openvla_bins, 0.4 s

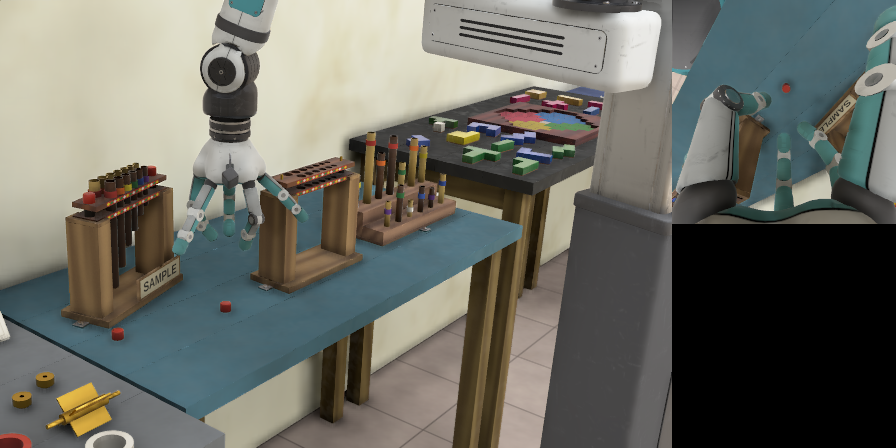R -161 14 1349, -5 94 35, -68 -29 68, 44, tips 0 -38 147, 113 -36 129, 15 21 147, -15 21 147, -113 -36 129. Base. Camera 1223, 5 -94 -34

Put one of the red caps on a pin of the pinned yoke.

124 169 141 128 128 128 48 128 132 128 128 128 128 128 128 127 128 128 127 128 128 128 128 128 128
